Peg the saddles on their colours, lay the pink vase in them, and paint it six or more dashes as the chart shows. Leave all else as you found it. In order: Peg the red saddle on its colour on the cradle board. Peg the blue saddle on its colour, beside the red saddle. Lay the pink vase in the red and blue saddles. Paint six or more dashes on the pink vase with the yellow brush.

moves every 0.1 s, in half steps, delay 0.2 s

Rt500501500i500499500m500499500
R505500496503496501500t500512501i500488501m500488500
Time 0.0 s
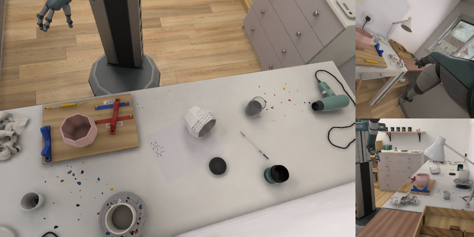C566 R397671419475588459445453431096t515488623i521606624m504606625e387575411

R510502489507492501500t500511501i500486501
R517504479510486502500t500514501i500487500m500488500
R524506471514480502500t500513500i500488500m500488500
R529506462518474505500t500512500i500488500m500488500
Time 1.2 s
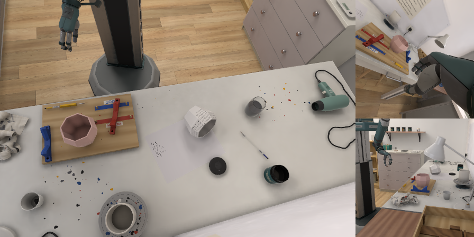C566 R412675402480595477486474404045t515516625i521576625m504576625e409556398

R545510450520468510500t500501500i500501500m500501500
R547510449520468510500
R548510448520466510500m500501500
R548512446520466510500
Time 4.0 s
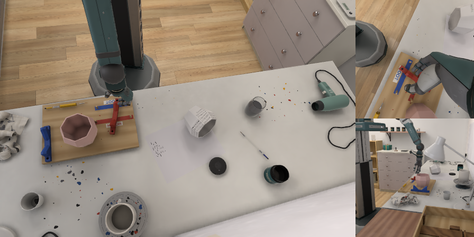C566 R457696353439579508579561497043t515518624i521576625m504576625e454566396

R500498500
Re501500497
hold
R500500500e501500497
hold
Re501500497
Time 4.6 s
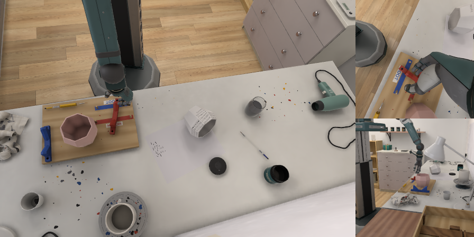C566 R457696353439579508579561497043t515518624i521576625m504576625e454565396

Re501498497
Re501498497
R500498500e501498497
Re501498497
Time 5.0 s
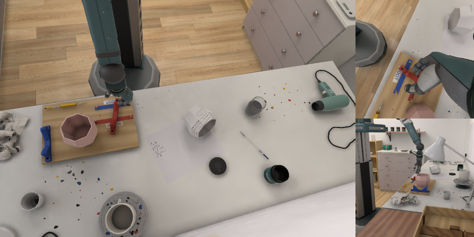C566 R457696353439579508579561497043t515518624i521576625m504576625e454565396

Re501500497
Re501500497
Re502500499
hold
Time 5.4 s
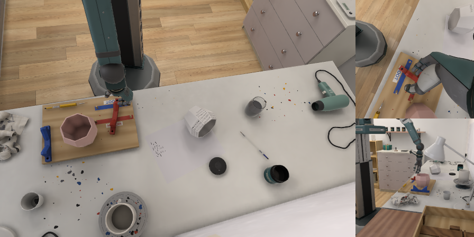C566 R457696353439579508579561497043t515518624i521576625m504576625e454565396

hold
hold
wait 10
R500518500
R500536500
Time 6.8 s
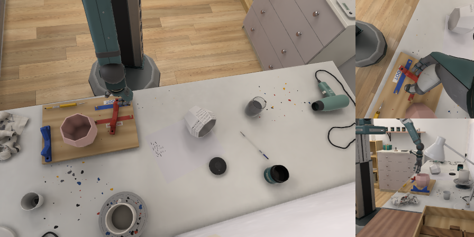C566 R457696353439579508579561497043t515518624i521576625m504576625e454565396

R500552500
R501556497
R500552500
R500542500
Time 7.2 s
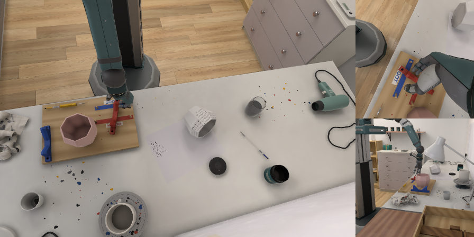C566 R457703353439579509579561497043t515518624i521576625m504576625e454571396

R500524500
hold
hold
hold
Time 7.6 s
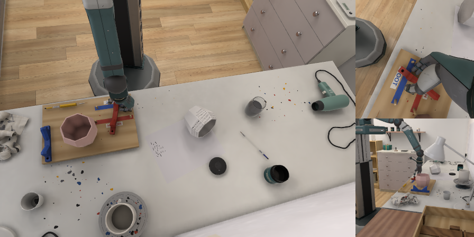C566 R457711353439579508579561497043t515518624i521576625m504576625e454581398

R498502501t500505500i500496500m500495500
R499502503
R499504503t500505500i500496500m500495500
R501502502t500504500i500496500m500495500
R501504502t500504500i500496500m500495500
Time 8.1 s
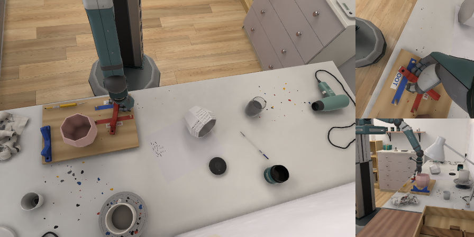C566 R457711353439579508579561497036t515521624i521573625m504572625e454581398

Rt500504500i500496500m500495500
R500502500t500504500i500496500m500495500
Rt500499500i500496500m500501500
Ri500496500
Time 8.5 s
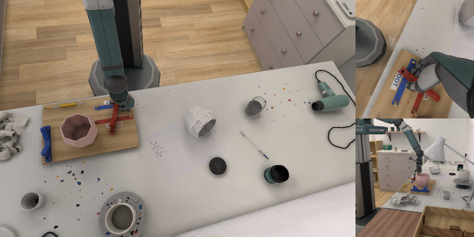C566 R457711353439579508579561497026t515526625i521568625m504567625e454582398

Ri500496500
Ri500495500
Ri500495500
R500496500i500495500
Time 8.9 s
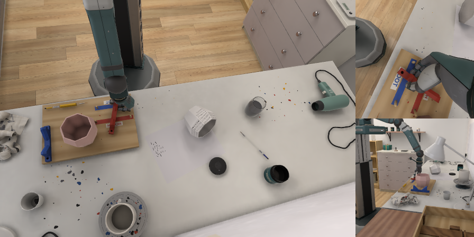C566 R457712353439579508579561497026t515525625i521564625m504568625e454582398

R500482500t500507499i500498499m500498499
R501466502500502500500t501516496i500493497m500495498
R506462504496510500500t502523493i499489495m500493498
R512470506491520500500t502520493i499486494m500494498
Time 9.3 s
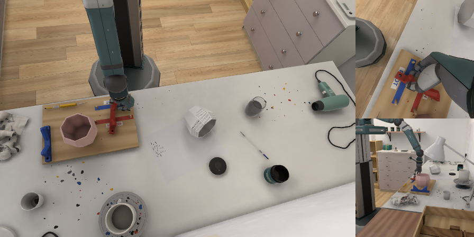C566 R457710353439579508579561497023t515525624i521559625m504568625e454580397

R517480507488528497500i499483494m500495499
R520488508488532497500t504517495i499482493m500496499
R520492508487534495500t505517495
R520492508486536493500
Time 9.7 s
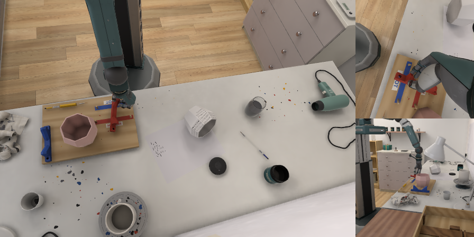C566 R460704355442580512578559481014t513532623i522560625m504562624e455571396

R520490508485536492500
R520490508485536492500
R518490505487536491500
R516490506487536491500
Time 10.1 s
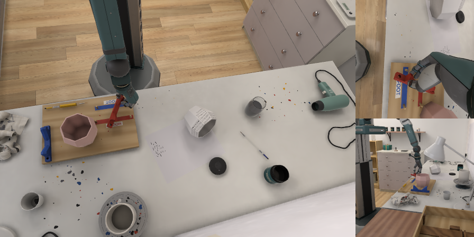C566 R464702357449584518573553456013t513532623i522560625m504560623e457565397

R515488504488536488500t506518494i498482492
R512488503488534488500
R509490496488534488500
R505496487490534487500
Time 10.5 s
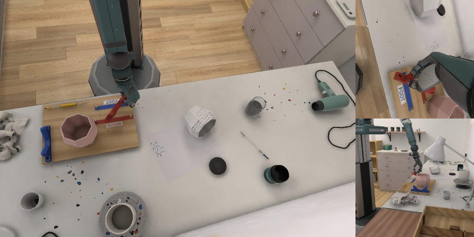C566 R468700358461590521562542434013t514532623i521560625m504559623e458560397

R500502476490536487500
R493506466489536485500
R488512457489536485500
R486514451490534487500
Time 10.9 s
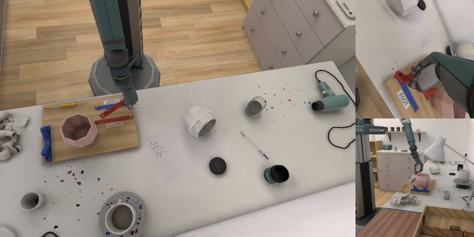C566 R469700355475594522547532417013t514532623i520560625m504559623e457559397

R483514450492530488500
R484514457493526490500
R486512467493522490500
R488508475494516492500
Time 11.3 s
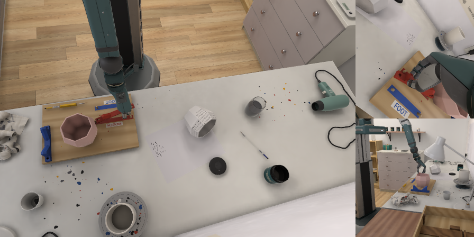C566 R467703345489597521528523407013t515531623i520560625m504559623e454564396

R493504486
R497500495497502499500
hold
hold
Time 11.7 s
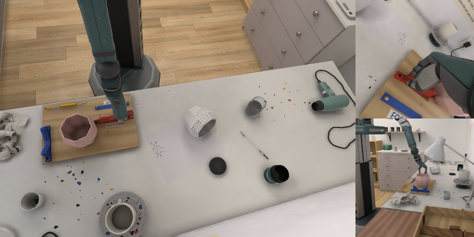C566 R466704340495598518520519404013t515531624i520560625m504558622e452568395

Rm500501501
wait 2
R500494500497502499500
R499490503494506496500
R497488504490508494500
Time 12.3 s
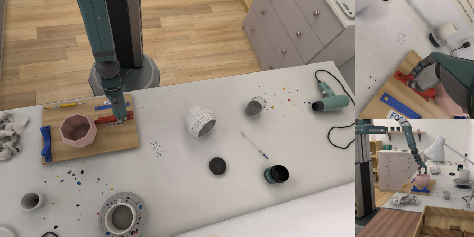C566 R466704340495598518520518404013t515531623i520560625m504559623e451568395

R497490504488510493500
R496490502484512490500
R496490500482512491500
R495492503485510492500
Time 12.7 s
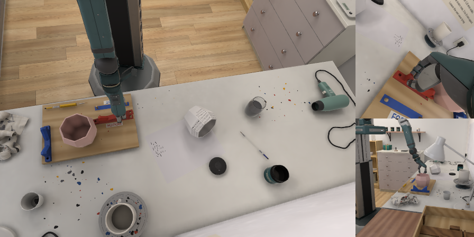C566 R466702340500599512516512402013t515531623i520560625m504559623e451566395

R496494502488508493500
R498496501
hold
hold
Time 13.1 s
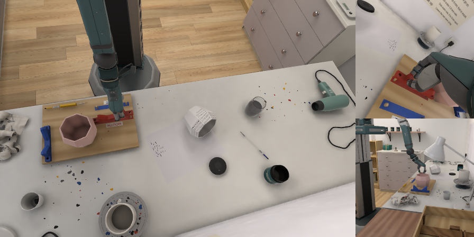C566 R465700340507600501509500400013t515531623i520560625m504559623e450565395

R498500501t503518494m500499499
hold
hold
R496502502497502499500
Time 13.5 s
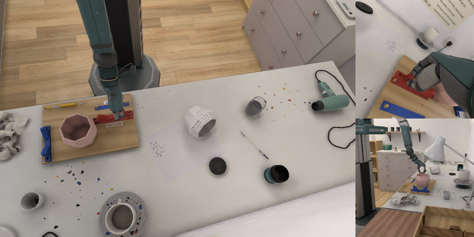C566 R465700340507600500508499400013t515531623i520560625m504559623e450565395

R493504503496502500500
R493510503
R498514501498500501500
R502518499
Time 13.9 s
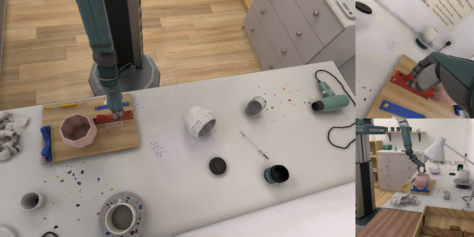C566 R465701340508600498508498400013t515531623i520560625m504559623e450565395

R503518501
R501518502
R500518500
R500520500
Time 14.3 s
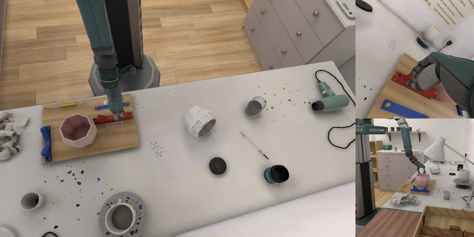C566 R465704341508600498508497400013t515531624i520560625m504559622e450568395

R501520502
R501512502
hold
R501504502t502518494i500481492m500501501
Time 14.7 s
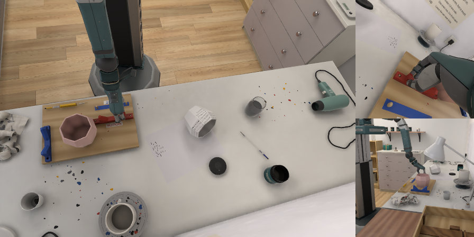C566 R465708341508600498508497400013t516531624i520560625m504559622e450572395

hold
Rt501514496i500486495
R501504502500500500500t500505499i499495499m501500500
Rt500499500i499501500m500501500
Rt500497500i499503500m500503500
Rt500495500i499505500m499505500
Rt500493500i500509500m500510502
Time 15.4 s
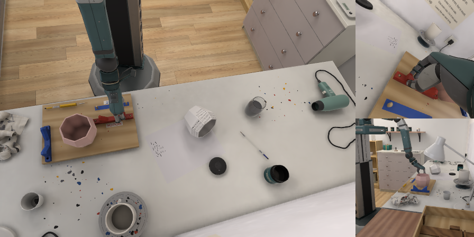C566 R465708340508600497508497400014t516530624i521561626m504559623e450573395

R500500500t500495500
Ri501504500m500505502
hold
R496490500503500501500i501500500m500501501
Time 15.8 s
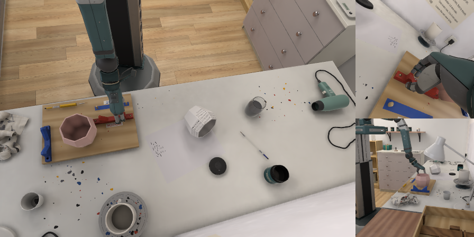C566 R465708341508600497508497400030t515524624i520569626m504568624e450573396

R490482502506496504500
R480486505511492510500t500500501
R470498507516488515500
R467506509517486516500
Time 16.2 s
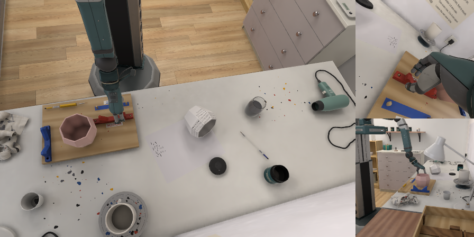C566 R464707341507600499509499400032t515523624i521570626m504570625e450571395

R466506507518484516500
R469504506515486513500
R476506505511490510500
R486512504
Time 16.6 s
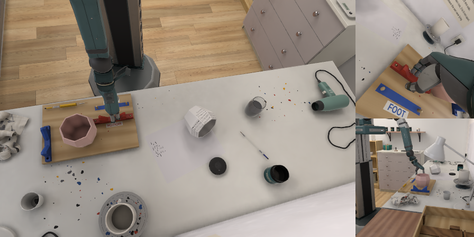C566 R457707343495599511518511402032t515523625i521570626m504570625e447569395

R495518503503498501500
R498522501
R500524500
R498526501
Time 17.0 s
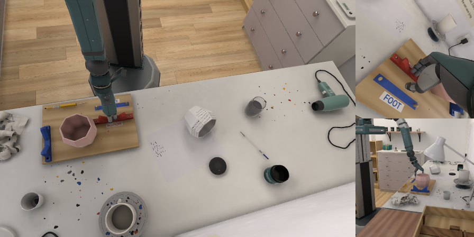C566 R454709344491598515522517404032t515523625i521570626m504570625e445570395

R498534505i500504501
R497540508i500507502m500503501
R495542509i500509503
R495540513i501512504m500506503
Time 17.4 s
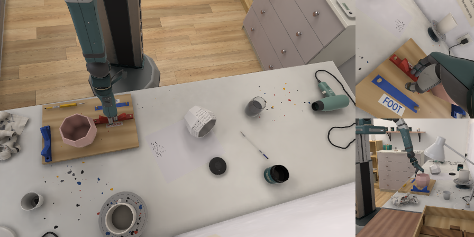C566 R454711343491599514522516404028t515523625i521565624m504568624e445574395

R494536516i501515504m500508503
R494522516i501518505m500509504
R494504516i502520505m500510504
R494480512i502520504m500509503
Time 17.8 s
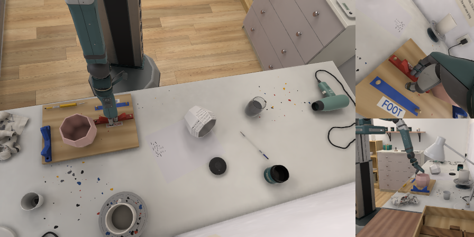C566 R455712342491599512521514403025t515523625i520561622m504565623e445575395

R496460506i502518503m500506502
R497450499i501506501m500499500
R498454501i499492499m500496499
R498474501i499489498m500495498
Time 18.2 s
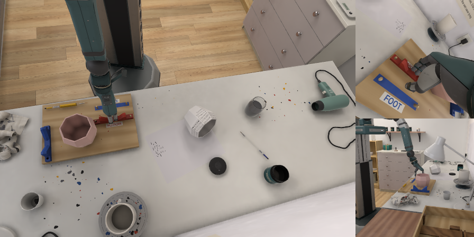C566 R454709344491598515522516404039t515523625i522579627m504575627e445569394

Ri499491498
hold
R500498500
hold
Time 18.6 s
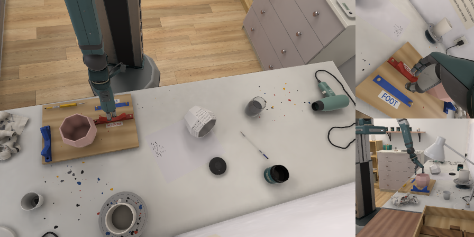C566 R454702344490598515522517404033t515523625i521572626m504571625e445563394

hold
hold
R493490499502504499500t500494499i500506500m500506500
R485478501503510496500
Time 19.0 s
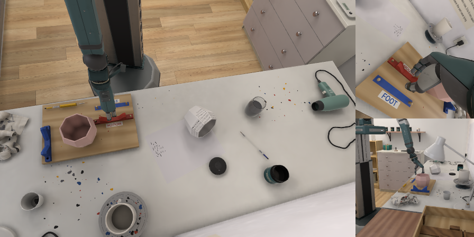C566 R454701344490598515522517404033t515523625i521571625m504571625e445563394

R475466503505516496500t500495500m500504500
R469460506506520495500t500498500i500501500
R464450504506522493500
R461446503506524493500
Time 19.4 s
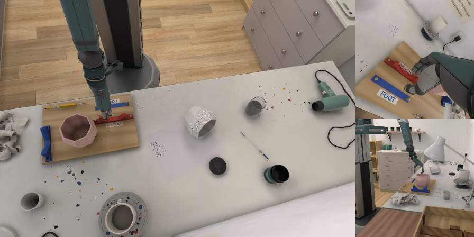C566 R451696344494598518514519403044t515517624i521576625m504576625e443559394

R461448503506524493500
R466454503506522495500
R472464502505516496500
R479472501503512496500
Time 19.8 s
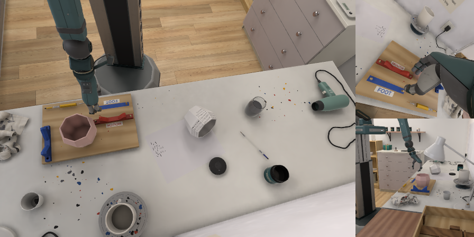C566 R445687345502598522501522402044t515517624i521576625m504576625e438548395

R486484502
R494494501502502499500
hold
R500502500500500500500
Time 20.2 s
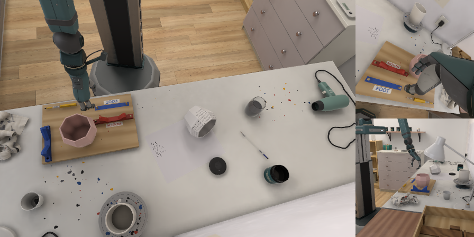C566 R440681345506597524492524403044t515517624i521576625m504576625e435543397

hold
R500500500
hold
hold
hold
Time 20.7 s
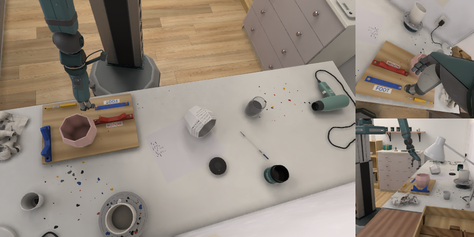C566 R440681345506597524492524403044t515517624i521576625m504576625e435543397

R500498500e501500502
Re500500504
hold
Re500502504
Re501502506
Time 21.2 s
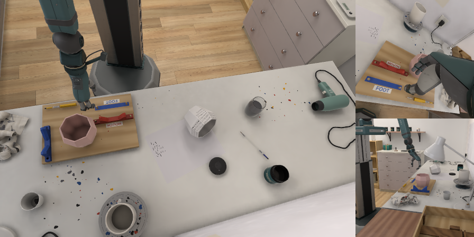C566 R440681345506597524492524403044t515517624i521576625m504576625e435543397

Re499504507
Re500502509
Re500504509
Re501504511
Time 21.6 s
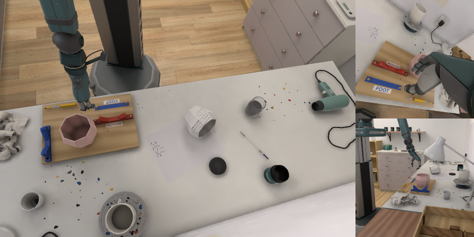C566 R440681345506597524492524403044t515517624i521576625m504576625e435543398

Re501504511
Re500506513
Re501506515
R500498500e501508517
